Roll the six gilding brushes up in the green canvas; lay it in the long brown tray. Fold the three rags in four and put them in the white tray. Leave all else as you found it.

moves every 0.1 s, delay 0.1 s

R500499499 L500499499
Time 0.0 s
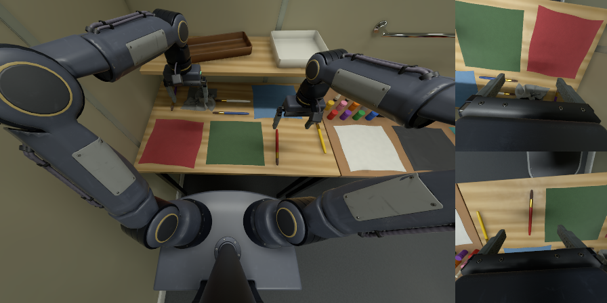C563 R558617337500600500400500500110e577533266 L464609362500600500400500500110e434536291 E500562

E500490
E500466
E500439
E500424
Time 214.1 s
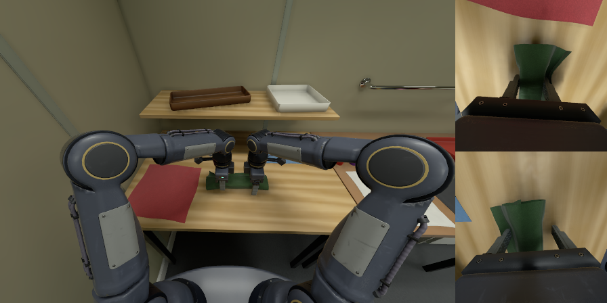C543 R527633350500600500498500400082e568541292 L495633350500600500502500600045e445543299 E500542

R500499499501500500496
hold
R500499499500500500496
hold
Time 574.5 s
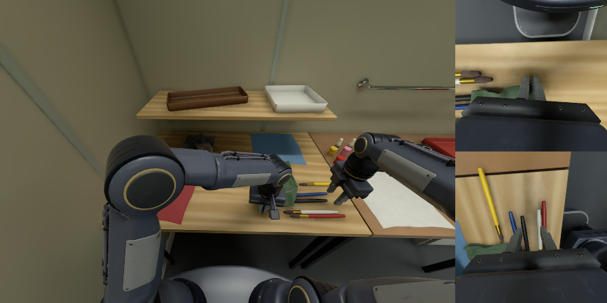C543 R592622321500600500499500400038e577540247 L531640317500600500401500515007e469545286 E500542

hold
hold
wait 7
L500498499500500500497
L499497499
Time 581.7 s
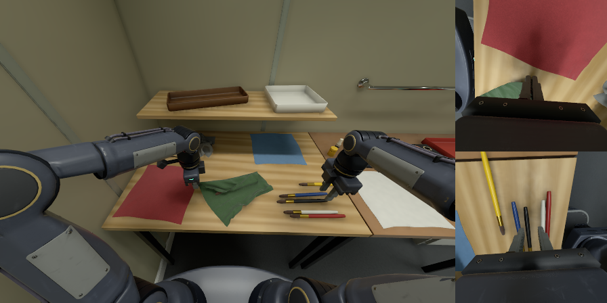C543 R583622325500600500504500400028e578540251 L468629338500600500483500599002e428542277 E500542

R464499517500494500500
R462499517500493500500
R463499516501493501500
R465500515501494501500
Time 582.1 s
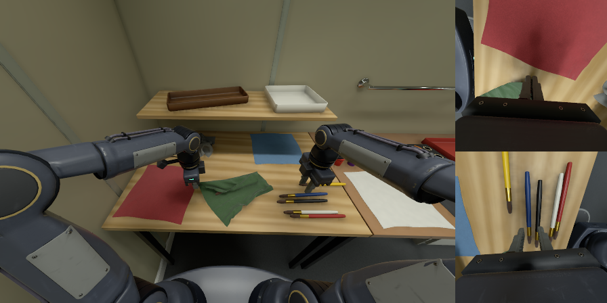C543 R569622332501600500513500401028e578540257 L468629338500600500483500599002e428542277 E500542

R465500514500494500500
R463501515500494500500
R462502515500494500500
R462504515500494500500
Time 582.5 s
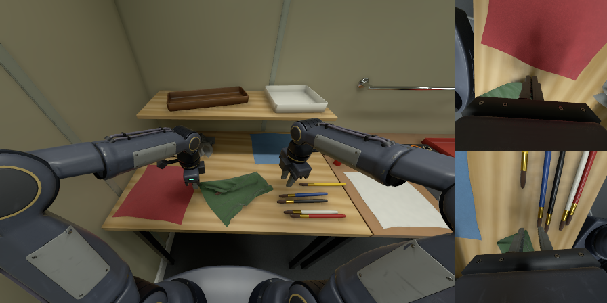C543 R554623339500600500522500402028e577541266 L468629338500600500483500599002e428542277 E500542

R463504514500495500500
R465505513501495501500
R469506512501494501500
R475506510500494500500
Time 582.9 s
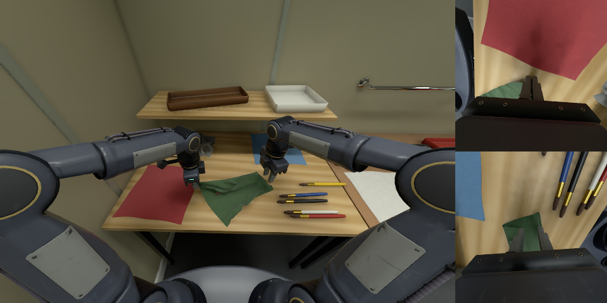C543 R539625345500600500530500405028e573543277 L468629337500600500483500599002e428542277 E500542

R480506508500494500500
R486506506
R490507505501498500500
R493507504
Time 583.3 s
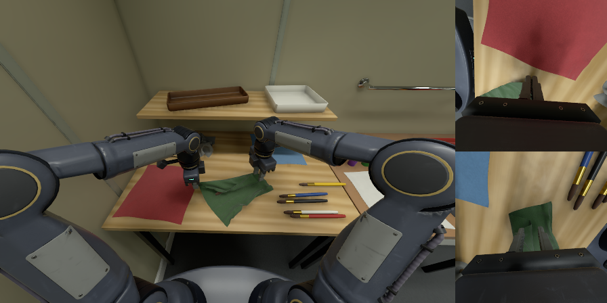C543 R530628349500600500537500407028e569545285 L468629337500600500483500599002e428542277 E500542

R495507502500499500500
R497506501500499501500
R498505500
R499504500
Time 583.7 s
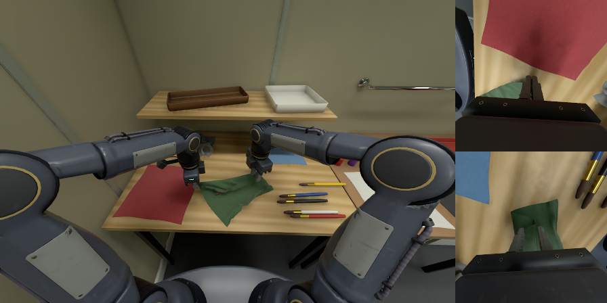C543 R529631350500600500538500407028e568546287 L468629337500600500483500599002e428542277 E500542

hold
R500501499
hold
hold
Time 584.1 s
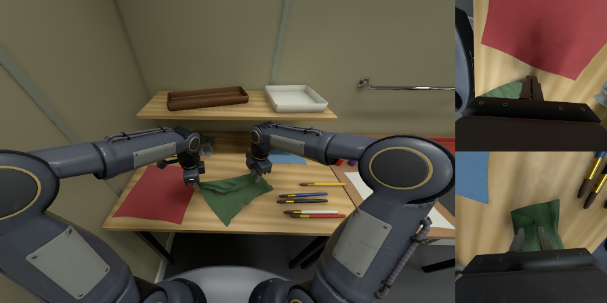C543 R529632350500600500538500407028e568546288 L468629337500600500483500599002e428542277 E500542

hold
R503498497500499500497 L500499499500500500526
R506498495
R509497492500499500497
R511497491500499500497
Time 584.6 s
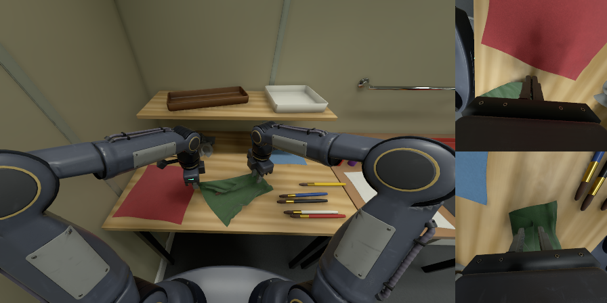C543 R530632349500600500539500408028e568546287 L468629337500600500483500599008e428542277 E500542

R512497490 L502497496500498500500
R512498490 L504495493500496500500
R511499490500499499500 L507493488501493500500
R510499491 L511492483500490500500
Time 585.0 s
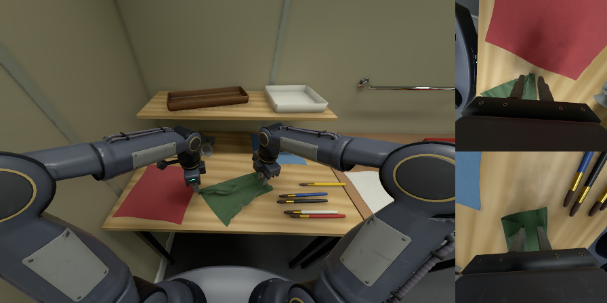C543 R536631344500600500540500408025e572544281 L470627335500600500478500597028e428541274 E500542

R508499492500499500500 L516494479500486500500
R507499493 L520498477500484500500
R506500494500499500500 L527501473500483500500
R505501495 L531502470500482500500
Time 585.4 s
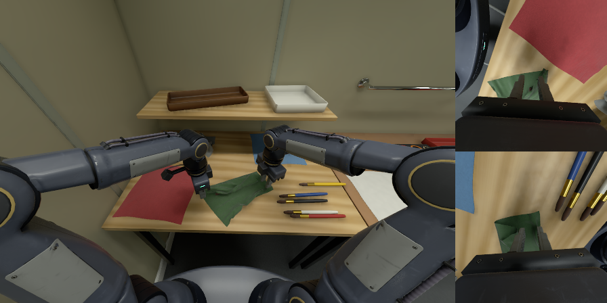C543 R539631342500600500541500409025e573543277 L479626325499600500456500590028e429540271 E500542

R504503496 L533502470500481500500
R504504496 L533503471500481499500
R503504497 L528504476500481499500
R501503498 L521504482500482500500
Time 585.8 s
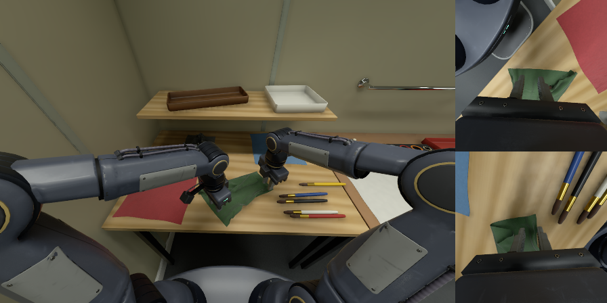C543 R540633340500600500541500409025e574543277 L492627313500600500433499574028e433539271 E500542

R500502498 L515505488500487500500
R500502498 L511507491500493499500
L507508493499496499500
L505508495500496500500
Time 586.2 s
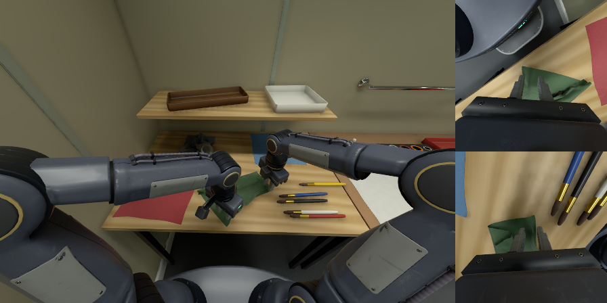C543 R541634340500600500541500409025e574543277 L497630309500600500424500564028e436539272 E500542

L504507497500497500500
L502506498500498500500
L500504499500498500500
L500503499
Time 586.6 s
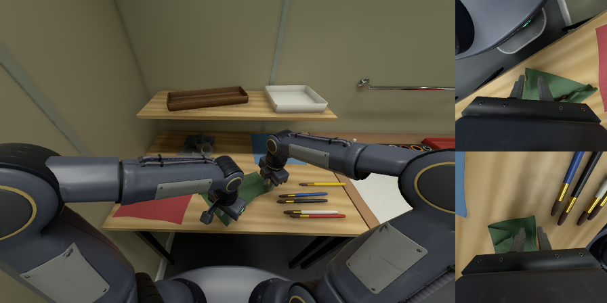C543 R541634340500600500541500409025e574543277 L498633309500600500421500561028e438539274 E500542

hold
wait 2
R499500499 L500501500
R500502499 L500503500
R500505499 L501505500
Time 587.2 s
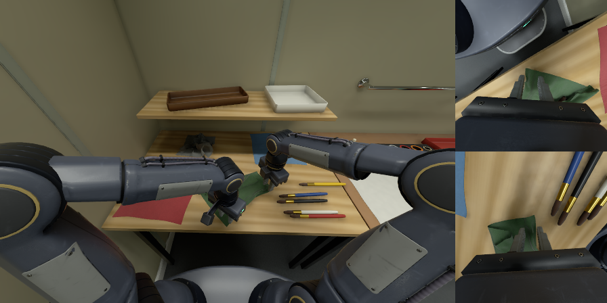C543 R540634340500600500541500409025e574543277 L498634309500600500421500561028e438539274 E500542

R500506499 L501506500
R500507499 L501507500
R500507498 L500507499
R500506498 L500506499
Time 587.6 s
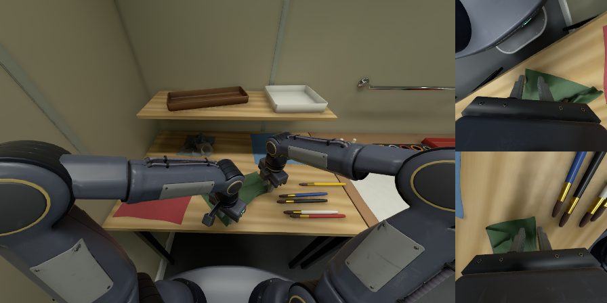C543 R541637340500600500541500409025e573544278 L499637309499600500421500561028e440539276 E500542

R500504499 L500505499
R500503500 L500504499
R499502500 L499503499
R499501499 L500502499
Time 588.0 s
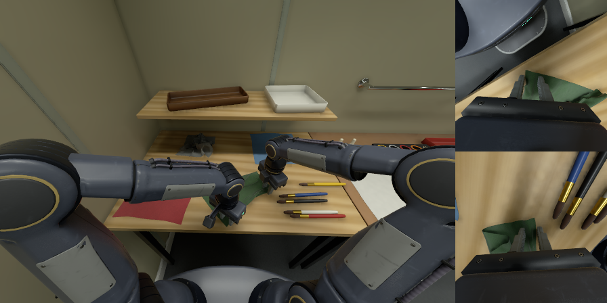C543 R541639340500600500541500409025e573544279 L499639309499600500421500561028e441539277 E500542

R500500499 L500501500
R500500499
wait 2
R500500499500500500497 L500500499500500499497
hold
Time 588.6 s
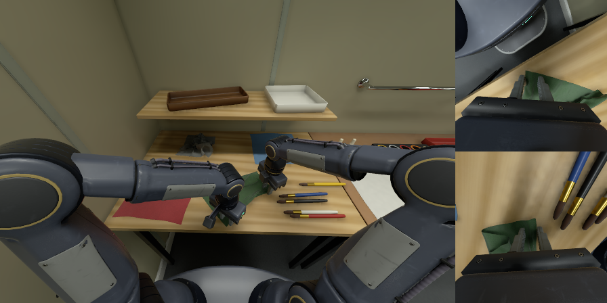C543 R541639340500600500541500409025e573544279 L499639309499600500421500561028e441539277 E500542

hold
L500501499500500500497
hold
R500500500500500500497 L500501499500500500497
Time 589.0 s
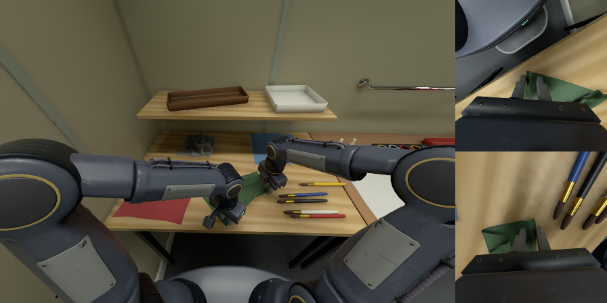C543 R541639340500600500541500409022e573544279 L499639309500600500421500561023e441539277 E500542

hold
R500500499500500500497 L500500499500500500497
hold
R499500499500500500497 L500501499500500500497
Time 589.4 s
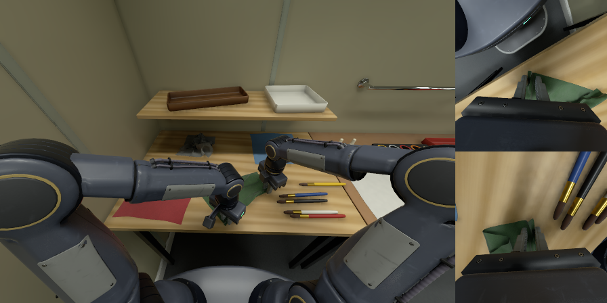C543 R541639340500600500541500409016e573544279 L499639309500600500421500561017e441539277 E500542

hold
R500500499500500500497 L500500499500500500497
hold
R500500499500500500497 L500501499500500499497
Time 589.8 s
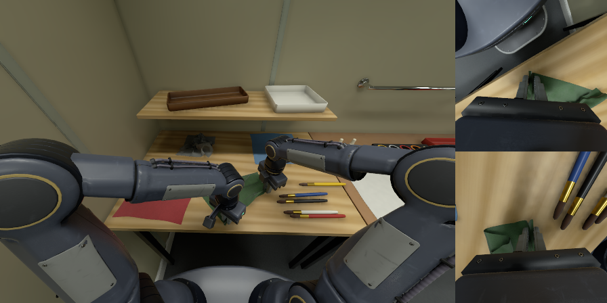C543 R541639340500600500541500409010e573544279 L499639309499600500421499561012e441539277 E500542

hold
R499500500500500500497 L500501499500500500497
hold
hold
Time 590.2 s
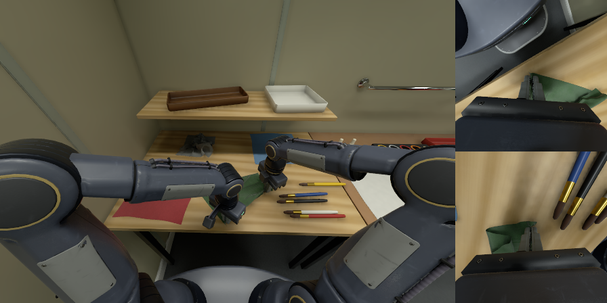C543 R541639340500600500541500409002e573544279 L499639309500600500421500561006e441539277 E500542

R500500499
hold
R500500499500500500507 L500501499500500500507
hold
hold
L500501499500500499507
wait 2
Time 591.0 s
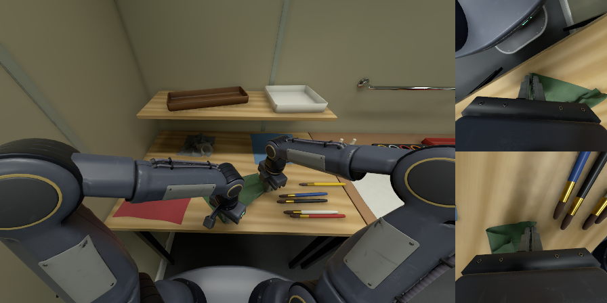C543 R541639340500600500541500409002e573544279 L499639309500600500421500561006e441539277 E500542

hold
hold
R500498500501500500504 L499498500500501500504
R499496500 L499496500500502500500
R499494500500500500500 L498492501500502500500
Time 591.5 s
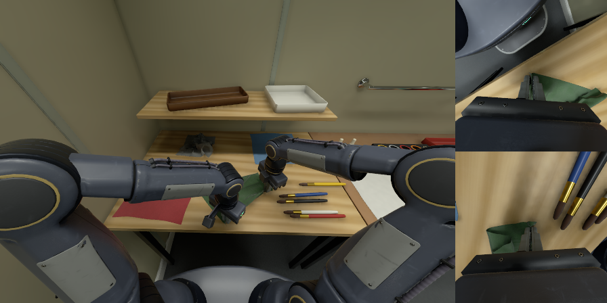C543 R541639340500600500541500409002e573544279 L499639309500600500422500562006e440539277 E500542

R498491500 L497489503500503500500
R498490501 L496488504500504500500
R498490501 L495488504500504500500
R497489501 L495488505501504500504
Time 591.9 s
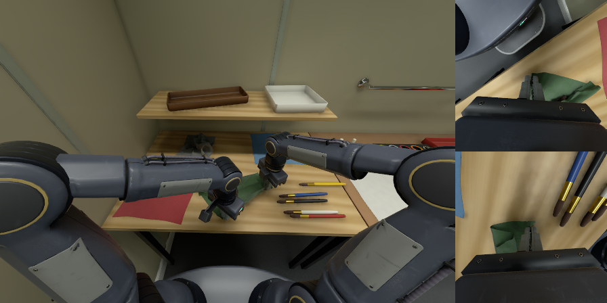C543 R540635341500600500541500409002e573543278 L497634311500600500425500566002e438539275 E500542

R497488502 L495488506501505501504
R497489502501501500500 L494488508501506501500
R497489503501502500500 L493488509502507501500
R497488503502503501500 L492488510502507501500
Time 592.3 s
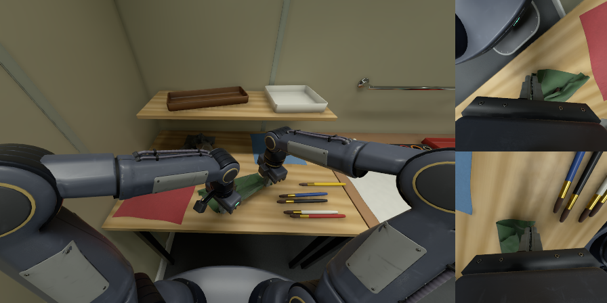C543 R539630342500600501540501408002e573543277 L495629315499600502431498572002e435539273 E500542

R496488503502504501500 L492488510502507501500
R496487504502504501500 L491488511502507501500
R495487505502503501500 L491489512502507501500
R495487505502503501500 L490489514502508501500
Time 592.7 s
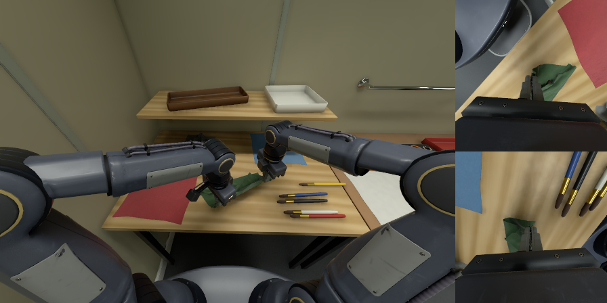C543 R537626344498600503536504407002e573543276 L492625319498600504438496578002e434539273 E500542

R495487504502504501500 L491489513502508502500
R495486505502504501500 L491488513502507502500
R495487505502504501500 L491489513502507501500
R495487505502504501500 L491489513502507501500
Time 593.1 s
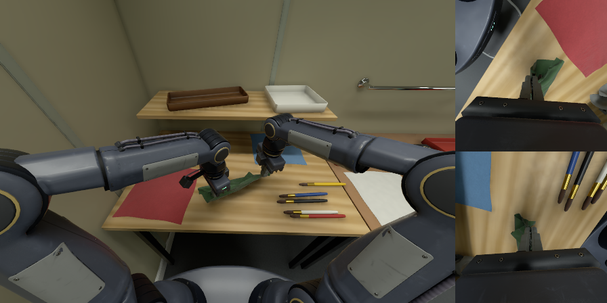C543 R535620346497600507530507405002e572542275 L487619326497600507448492585002e432539272 E500542

R495487504502503501500 L492488513502507501500
R496487504502503501500 L493488513502507501500
R496488504502503500500 L493489512502507501500
R496487504503503500500 L494489511502506501500
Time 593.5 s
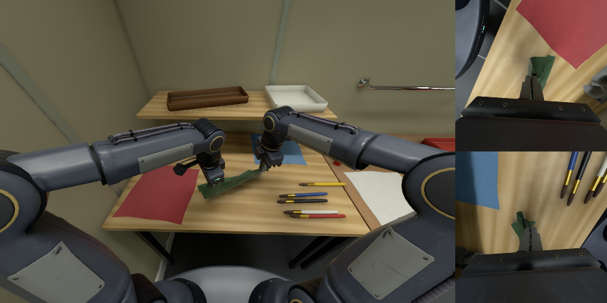C543 R533614349497599510525510404002e572542275 L484615332496599510458489590002e431540272 E500542

R496488504503503500500 L494488510502505501500
R497488504502503501500 L494488510502505501500
R497488504502503501500 L495489511502506501500
R497488503502503500500 L495489511502506501500
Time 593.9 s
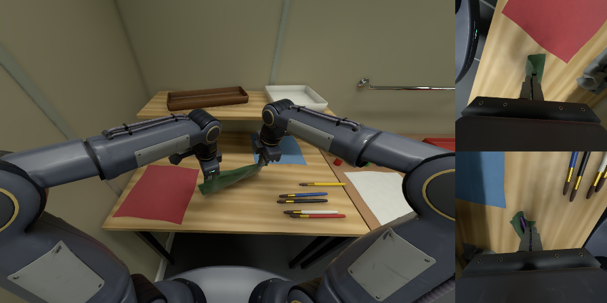C543 R532609351496599513521514403002e571542275 L482610337496599513465486593002e431540273 E500542

R497488503502503500500 L495488510503506501500
R496488504502502500500 L495488510503505500500
R496488504503502500500 L495488510502505500500
R497489503502503500500 L495489510502505501500
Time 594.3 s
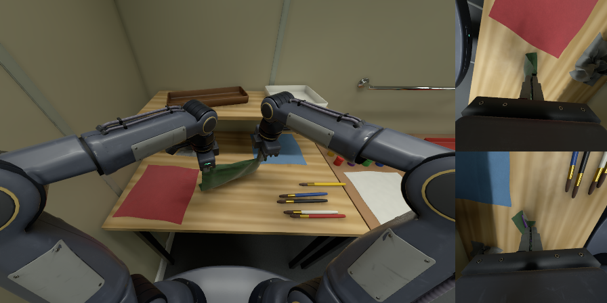C543 R530605353497599517517517403002e570542275 L480605341497599517473483595002e430540273 E500542

R498488503502503500500 L495489510502506501500
R498489503502503500500 L495489510502506501500
R497489503503503501500 L496488510502505501500
R497488503 L496488510503505501500
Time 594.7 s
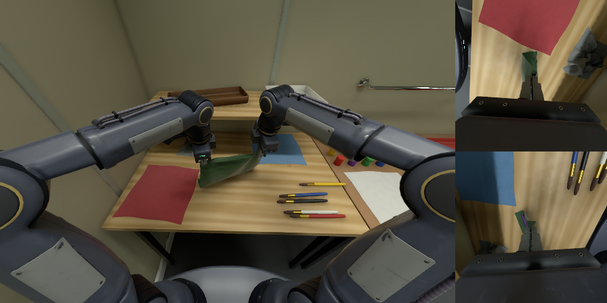C543 R529600354497598520513520403002e570541274 L478600346497598520481480596002e430540274 E500542

R498488503502502500500 L496489509502505501500
R498489503502503500500 L496489509502505500500
R498490503502503500500 L497490508502505500500
R498492502502502500500 L498491506502504501500
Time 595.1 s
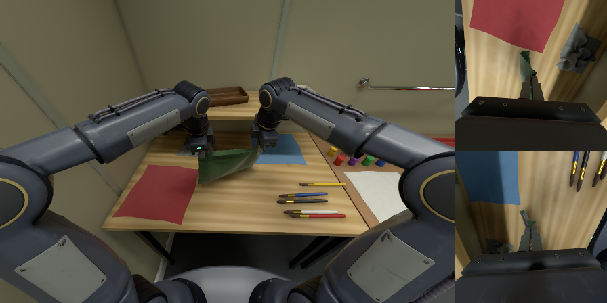C543 R528595356498597522509523403002e569541275 L476596350498597523489477597002e430540274 E500542

R499493501 L499493505501503501500
R500495500501501500500 L499495503501502500500
R499497500 L499497502501501500500
hold
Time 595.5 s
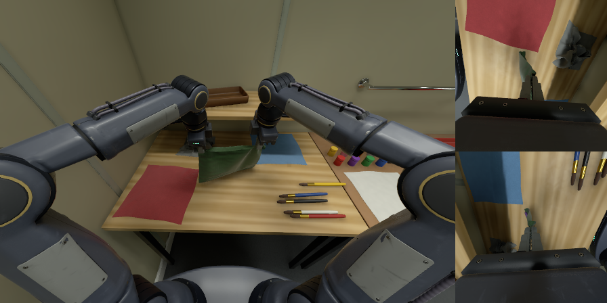C543 R528594356498597524508524403002e569541275 L476594352498597524492476597002e431541275 E500542

hold
hold
hold
hold
hold
